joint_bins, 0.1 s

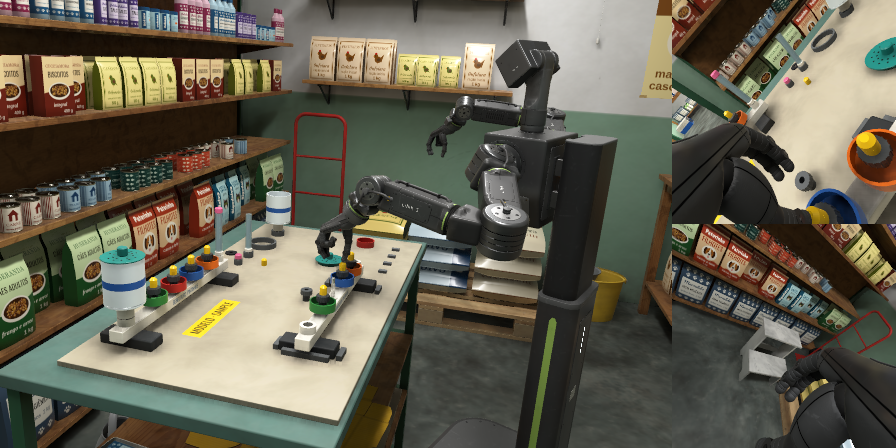R joints 131 74 -122 104 77 -66 44, 533 -400 264, 0 0 -100, 98 -21 0, 43, tips 12 12 104, 20 67 105, 6 67 106, -8 33 56, -18 33 50. L joints 115 128 -109 125 72 -63 7, 309 511 137, 0 4 -100, -99 -14 0, 36, tips 13 -15 105, 20 -63 105, 5 -63 106, -8 -34 55, -18 -33 50. Torso joints 752. Base. Camera -483 1581 598, 57 -77 -28, -79 -61 5

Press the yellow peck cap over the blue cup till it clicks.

128 128 128 128 128 128 128 134 128 128 128 128 128 128 128 128 128 128 128 128 128 128 128 129 119 128 126 127 126 136 126 128 128 128 128 128 128 128 128 128 128 128 128 128 128 128 128 128 128 128
